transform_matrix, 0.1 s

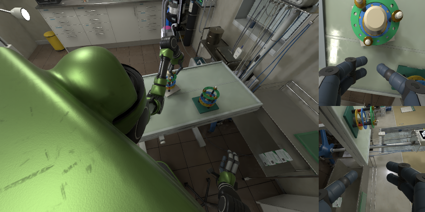R 408 -71 197, 90 40 -17, 16 7 99, 49, tips 0 -34 145, 12 33 146, -12 33 146. L 569 506 246, -3 1 -100, 95 -32 -3, 16, tips 0 17 146, 12 -16 147, -12 -16 147. Base. Head 52 57. Camera 76 57 812, 34 43 -84, 79 -62 0
right matrix: -0.410 0.157 0.898 0.408 0.912 0.066 0.405 -0.071 0.004 0.985 -0.170 0.197; gripper: 0.049; thumb: 0.000 -0.034 0.145; index: 0.012 0.033 0.146; middle: -0.012 0.033 0.146
left matrix: 0.318 0.948 -0.031 0.569 0.948 -0.318 0.005 0.506 -0.005 -0.031 -1.000 0.246; gripper: 0.016; thumb: 0.000 0.017 0.146; index: 0.012 -0.016 0.147; middle: -0.012 -0.016 0.147
base: 0.000 0.000 0.000
head: 0.907 0.987

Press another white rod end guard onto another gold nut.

right matrix: -0.410 0.157 0.899 0.408 0.912 0.066 0.404 -0.071 0.005 0.985 -0.170 0.197
left matrix: 0.217 0.976 -0.032 0.525 0.976 -0.218 0.000 0.559 -0.007 -0.032 -0.999 0.236
